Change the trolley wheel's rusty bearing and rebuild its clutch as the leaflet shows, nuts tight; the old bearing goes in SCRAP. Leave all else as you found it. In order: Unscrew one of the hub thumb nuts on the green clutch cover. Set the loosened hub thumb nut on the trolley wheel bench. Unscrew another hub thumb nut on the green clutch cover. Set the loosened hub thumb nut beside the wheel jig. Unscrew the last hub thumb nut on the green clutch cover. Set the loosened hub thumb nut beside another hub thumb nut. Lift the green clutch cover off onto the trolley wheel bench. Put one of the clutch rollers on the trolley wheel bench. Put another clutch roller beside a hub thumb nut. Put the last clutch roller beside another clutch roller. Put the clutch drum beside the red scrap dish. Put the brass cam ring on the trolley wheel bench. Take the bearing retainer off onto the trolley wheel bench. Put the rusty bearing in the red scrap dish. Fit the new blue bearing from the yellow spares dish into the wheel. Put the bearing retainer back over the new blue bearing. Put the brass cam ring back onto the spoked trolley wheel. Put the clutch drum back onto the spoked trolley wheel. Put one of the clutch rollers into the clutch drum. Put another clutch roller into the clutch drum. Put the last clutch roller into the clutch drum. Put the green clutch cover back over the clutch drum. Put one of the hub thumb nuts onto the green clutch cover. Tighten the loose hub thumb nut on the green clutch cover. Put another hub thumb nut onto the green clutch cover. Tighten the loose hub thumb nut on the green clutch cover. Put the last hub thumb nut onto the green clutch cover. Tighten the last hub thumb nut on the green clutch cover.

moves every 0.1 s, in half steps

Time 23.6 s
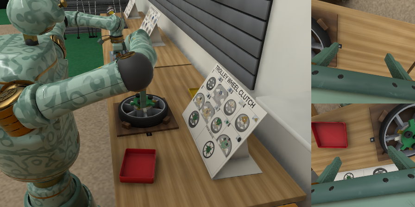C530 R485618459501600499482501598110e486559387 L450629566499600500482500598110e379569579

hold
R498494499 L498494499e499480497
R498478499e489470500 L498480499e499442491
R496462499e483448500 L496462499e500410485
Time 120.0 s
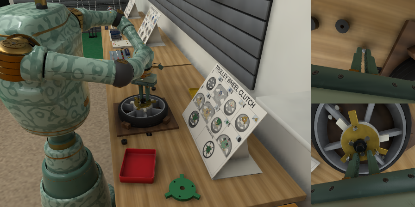C530 R485650514500600500405500531020e469585444 L487669562500600500520500402008e447575607

L500504500
hold
hold
L500502500500500500510
L500502500500500500509
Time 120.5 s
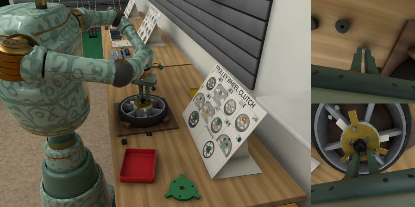C530 R485650514500600500405500531020e469585444 L487669562500600500520500402019e447575607

L498502499
L498500499
hold
hold
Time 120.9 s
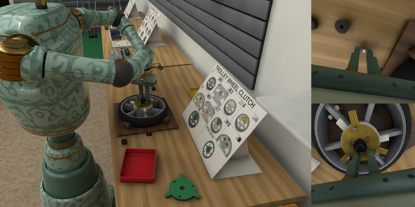C530 R485649514500600500405500531020e469585444 L487670562500600500520500402017e447575607

R500500500500500500481
hold
hold
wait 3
R498484499
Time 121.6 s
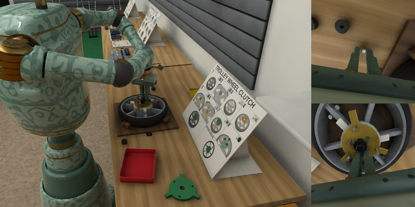C530 R486650514500600500405500531009e469585444 L487670562500600500520500402017e447575607

R498468499 L500496500
R500458500 L500486500
R498456493 L498470499500494500500
R496456462500488500500 L498440493498464499500
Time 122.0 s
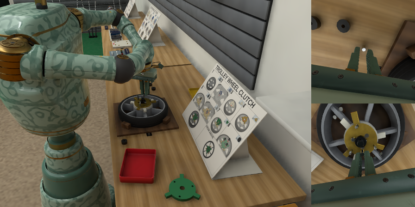C530 R485643514500600500405500531009e471580442 L487668562500600500521500402017e446574608

R493462426500476500500 L499416480500430500500
R489478392500470500500 L498416450499408502500
R486498372499468502500 L501426421499398502500
R485518365497468501500 L502440397499396502500e567468456
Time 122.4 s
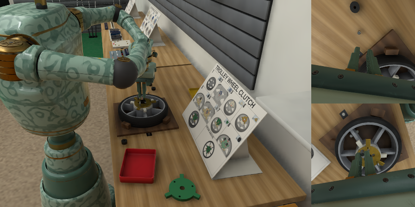C530 R483637493501600501401501511009e474576421 L487650552501600499575499434017e448568607

R485530365497468501500 L502454387501398503500
R483540369499466502500 L501464382501398503500
R485550376499468502500 L500472380499400502500
R486570395497472501500 L502482376498398499500
